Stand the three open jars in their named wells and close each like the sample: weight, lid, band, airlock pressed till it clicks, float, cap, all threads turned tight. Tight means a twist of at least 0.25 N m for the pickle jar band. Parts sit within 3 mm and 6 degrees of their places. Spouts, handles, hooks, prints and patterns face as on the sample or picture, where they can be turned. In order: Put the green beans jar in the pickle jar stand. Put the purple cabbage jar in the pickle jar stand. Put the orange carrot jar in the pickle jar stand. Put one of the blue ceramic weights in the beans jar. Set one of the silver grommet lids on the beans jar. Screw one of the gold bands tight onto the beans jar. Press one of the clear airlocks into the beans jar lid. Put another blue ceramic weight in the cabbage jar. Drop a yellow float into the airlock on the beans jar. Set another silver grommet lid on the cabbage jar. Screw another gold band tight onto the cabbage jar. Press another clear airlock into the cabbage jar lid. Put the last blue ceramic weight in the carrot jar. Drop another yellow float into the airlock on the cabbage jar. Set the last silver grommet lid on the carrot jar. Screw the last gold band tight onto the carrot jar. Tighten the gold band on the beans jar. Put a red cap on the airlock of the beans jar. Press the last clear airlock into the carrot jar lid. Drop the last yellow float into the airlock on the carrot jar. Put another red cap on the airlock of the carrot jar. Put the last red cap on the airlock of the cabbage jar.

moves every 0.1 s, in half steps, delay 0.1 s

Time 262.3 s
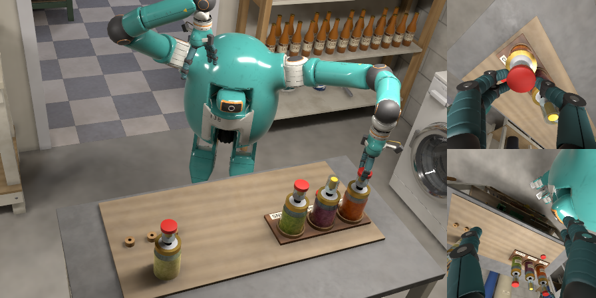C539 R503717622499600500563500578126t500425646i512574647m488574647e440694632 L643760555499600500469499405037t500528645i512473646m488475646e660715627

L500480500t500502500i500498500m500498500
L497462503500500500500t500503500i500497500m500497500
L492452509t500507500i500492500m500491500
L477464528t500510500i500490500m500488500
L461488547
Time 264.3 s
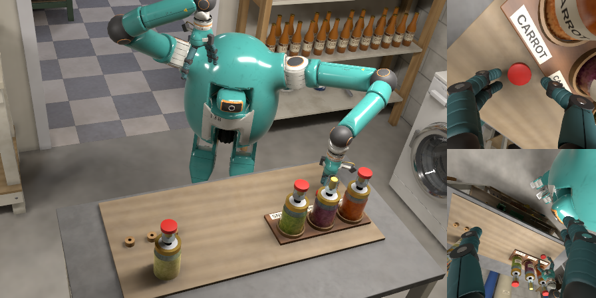C539 R503717622499600500563501578126t500425646i512574647m488574647e440694632 L624803578500600500469500405062t500540646i512461646m488461646e667722635

L500500500
L500502500t500496500i500504500m500504500
L499512502t500495500i500505500m500505500
L497522503t500495500
L497528503t500495500i500505500m500505500
L498526501t500495500i500505500m500505500e495500489
L500518500t500495500i500505500m500505500
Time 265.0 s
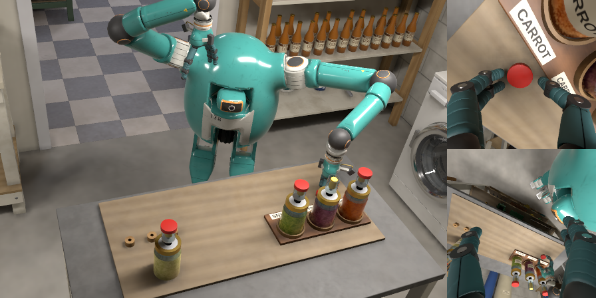C539 R503717622499600500563501578126t500425646i512574647m488574647e440694632 L623807579500600500469500405052t500535646i512466646m488466646e667724634

L500510500t500495500i500505500m500505500
Lt500495500i500505500m500505500
Lt500495500
Lt500495500i500505500m500505500
Lt500499500m500505500
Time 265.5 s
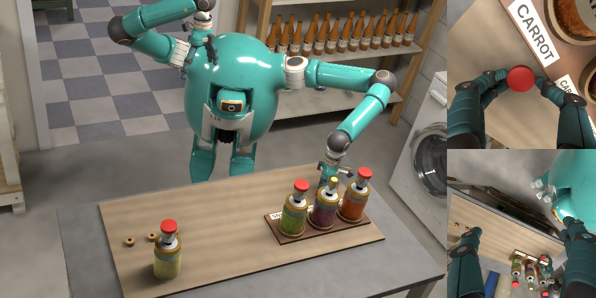C539 R503717622499600500563500578126t500425646i512574647m488574647e440694632 L623809579500600500469500405041t500530646i512472647m488473647e667723633

Lt500495498i500503499m500503499
Lt500484495i500510497m500510497
Lt500475491i500517495m500517495
Lt500473490i500520494m500520494
L501502498
L501496498t500476491
L500486500
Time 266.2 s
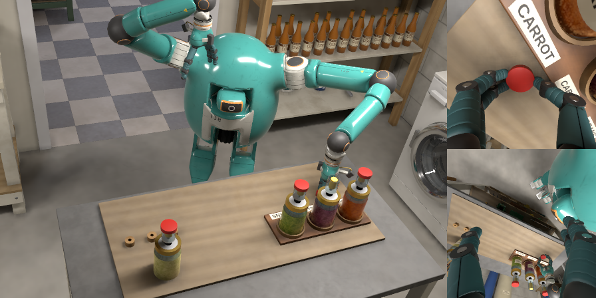C539 R503717622499600500563500578126t500425646i512574647m488574647e440694632 L623809579500600501469500405037t500526645i512472646m488473646e667723633

L500466500m500520494
L500450500
L499432498
L499418496
L500408494
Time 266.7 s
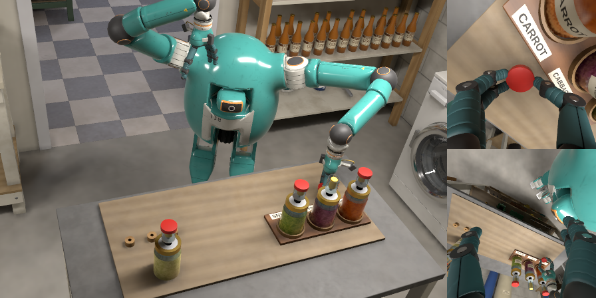C539 R503717622499600500563501578126t500425646i512574647m488574647e440694632 L623796578500600500469500405037t500527645i512472646m488473646e668720636

L497404490
L496402485
L496404480
L494406473e479476479
L491410463500502500500e472474469
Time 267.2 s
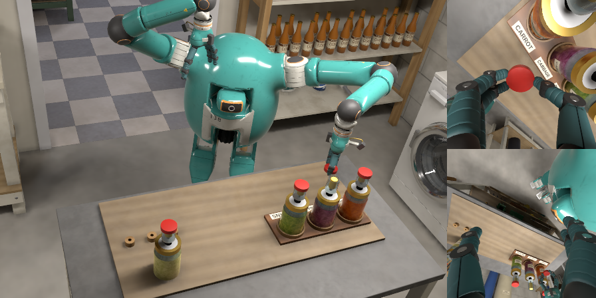C539 R503717622499600500563501578126t500425646i512574647m488574647e440694632 L622771574500600500469500405037t500527645i512472646m488473646e665715635

L490416451e465476458
L489428439
L486446423
L483470413
L485492419
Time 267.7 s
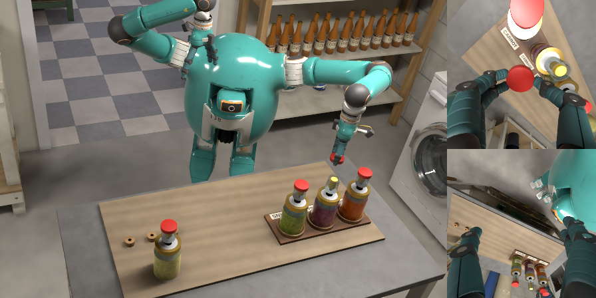C539 R503717622499600500563501578126t500425646i512574647m488574647e440694632 L619752558500600500469500405037t500527645i512472646m488473646e652710620

L487508433
L492514452
L495514468
L497508484
hold
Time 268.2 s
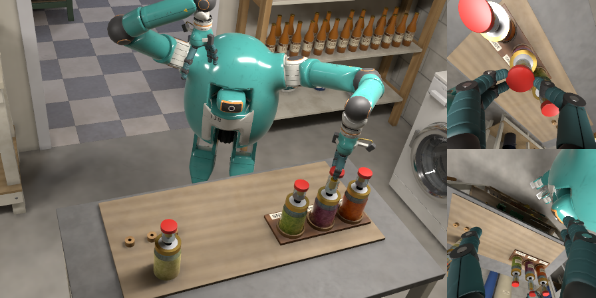C539 R503717622499600500563501578126t500425646i512574647m488574647e440694632 L617753544500600500469500405037t500527645i512472646m488473646e644711612

hold
hold
L498506501
L497512503
L497516503
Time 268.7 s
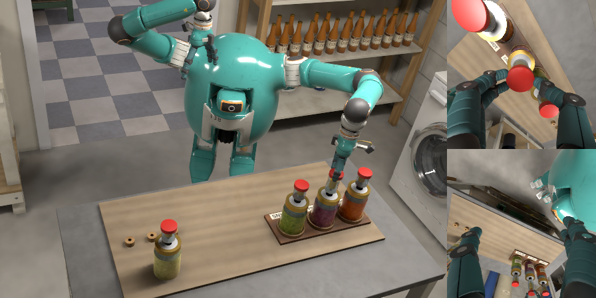C539 R503717622499600500563501578126t500425646i512574647m488574647e440694632 L616755544500600500469500405037t500527645i512472646m488473646e644712612

L498516501
L500512500
L500508500
L500508500
L500508500
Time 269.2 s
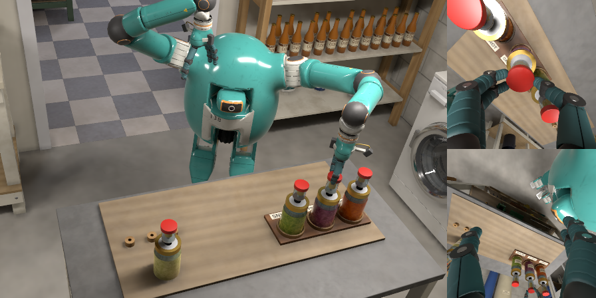C539 R503717622499600500563501578126t500425646i512574647m488574647e440694632 L616758544500600500469500405037t500527645i512472646m488473646e645713612

L500508500
L500512500
L500514500
L502514499
L502516499
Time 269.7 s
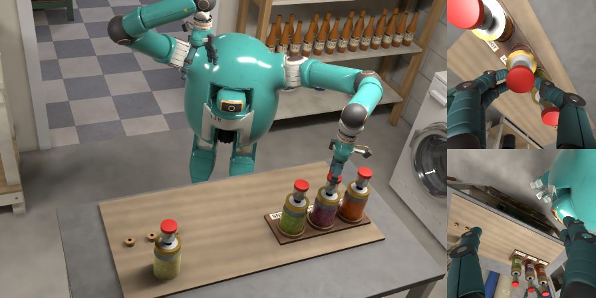C539 R503717622499600500563501578126t500425646i512574647m488574647e440694632 L616759544500600500469500405036t500526645i512473646m488474646e645713612

L500518500
L499518498
hold
L502514499
hold
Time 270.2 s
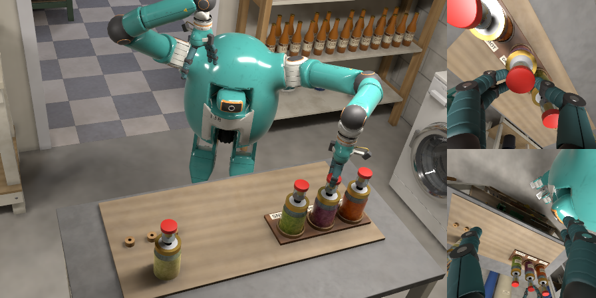C539 R503717622499600500563500578126t500425646i512574647m488574647e440694632 L616761544500600500469500405036t500526645i512473645m488474646e646714612

hold
L500506500t500482494i500515496m500514496
L500498500t500494498i500505499m500505499
L500490500t500501500i500499500m500499500
L500482500t500502500i500498500m500498500
L500468506t500502500i500497500m500497500e495480504
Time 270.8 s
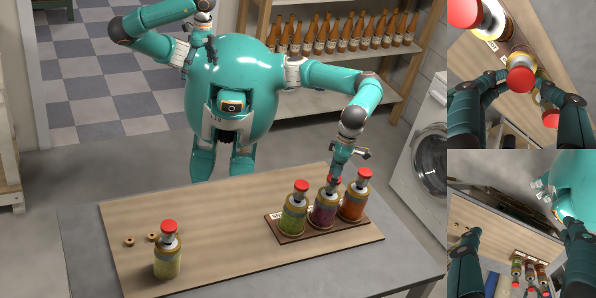C539 R503717622499600500563500578126t500425646i512574647m488574647e440694632 L616760544500600500469500405040t500529645i512471646m488473646e645714612

L496458516t500503500i500496500m500497500
L492456536t500512500i500488500m500488500
L488462558t500520501i500480501m500480501
L486464575t500521501i500481501m500479501
L483468584t500514500
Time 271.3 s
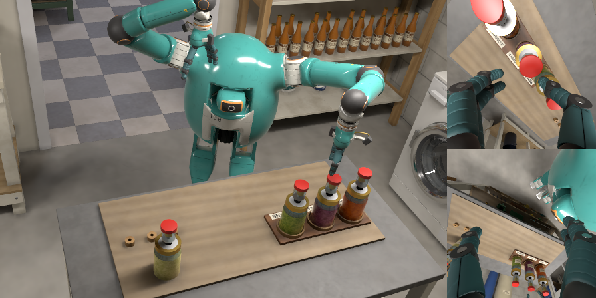C539 R503717622499600500563500578126t500425646i512574647m488574647e440694632 L614750552500600500469500405062t500540645i512460646m488462647e648709616

L482474589
L480478589
L480480589
L481484587i500499500
L483490578
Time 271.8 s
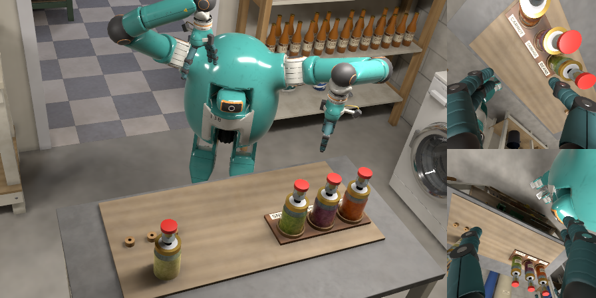C539 R503717622500600500563500578126t500425646i512574647m488574647e440694632 L609743575500600499469499405089t500554645i512448647m488448647e657707628

L487496564e515494529
L490504545504502499500
L493508527
L496508514
hold
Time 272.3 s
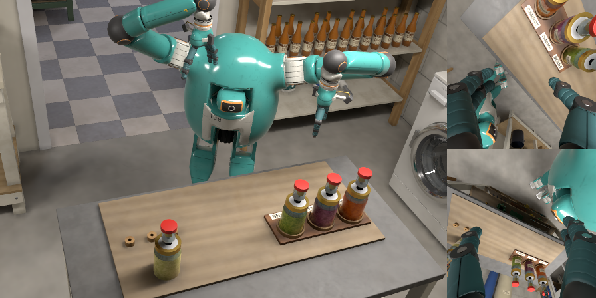C539 R503717622499600500563500578126t500425646i512574647m488574647e440694632 L606742590501600500468501405089t500554645i512447647m488448647e661706635

hold
hold
hold
hold
L499500498
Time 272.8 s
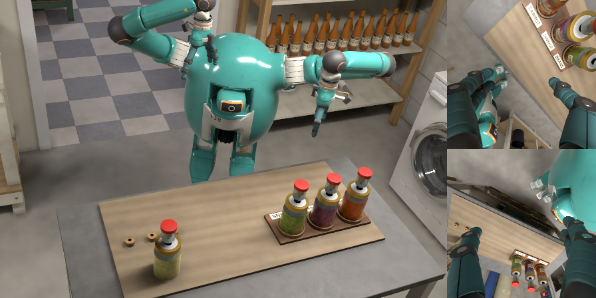C539 R503717622499600500563501578126t500425646i512574647m488574647e440694632 L606743591501600501468501405089t500554645i512447647m488448647e661706635

hold
hold
hold
hold
hold
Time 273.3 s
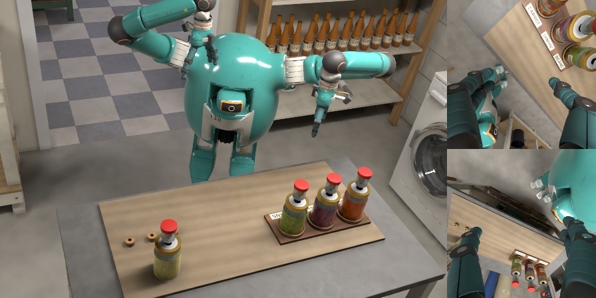C539 R503717622499600500563501578126t500425646i512574647m488574647e440694632 L606743591501600501468501405089t500554645i512447647m488448647e661706635

done
